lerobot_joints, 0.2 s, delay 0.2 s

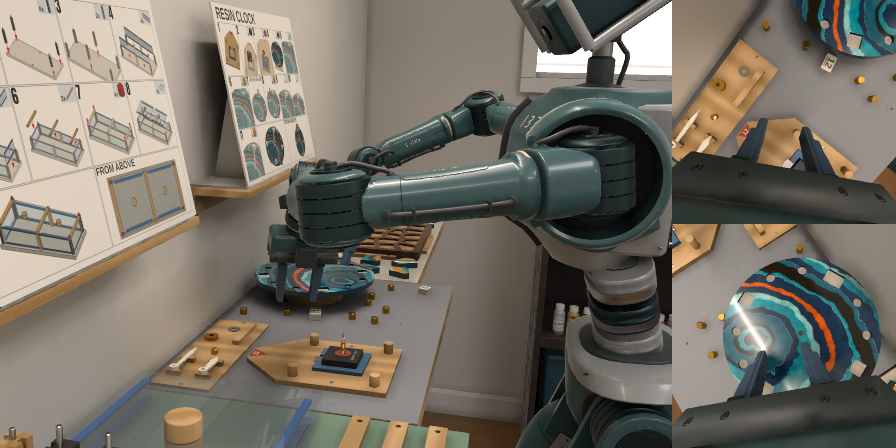R joints 101 63 -119 102 -76 49 -40, 484 -271 86, 20 35 -91, 93 -35 7, 45. L joints 83 24 -92 97 -104 71 10, 481 13 96, 18 -22 -96, -90 -44 -7, 45. Torso joints 440. Base. Camera 149 1116 482, 23 -95 -22, -97 -24 2
{"right_j1.pos": 101.2, "right_j2.pos": 63.3, "right_j3.pos": -119.0, "right_j4.pos": 101.6, "right_j5.pos": -76.3, "right_j6.pos": 48.9, "right_j7.pos": -39.7, "right_grip.pos": 41, "left_j1.pos": 82.8, "left_j2.pos": 24.3, "left_j3.pos": -91.6, "left_j4.pos": 97.1, "left_j5.pos": -103.6, "left_j6.pos": 71.3, "left_j7.pos": 10.1, "left_grip.pos": 41, "t1.pos": 439.9, "forward.pos": 0.0, "left.pos": 0.0, "turn_left.pos": 0.0}

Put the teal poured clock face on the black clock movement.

{"right_j1.pos": 98.0, "right_j2.pos": 62.0, "right_j3.pos": -116.5, "right_j4.pos": 78.5, "right_j5.pos": -64.2, "right_j6.pos": 61.9, "right_j7.pos": -79.3, "right_grip.pos": 41, "left_j1.pos": 80.5, "left_j2.pos": 5.4, "left_j3.pos": -90.5, "left_j4.pos": 72.6, "left_j5.pos": -98.8, "left_j6.pos": 67.4, "left_j7.pos": -17.2, "left_grip.pos": 41, "t1.pos": 439.4, "forward.pos": -0.1, "left.pos": 0.0, "turn_left.pos": 0.0}
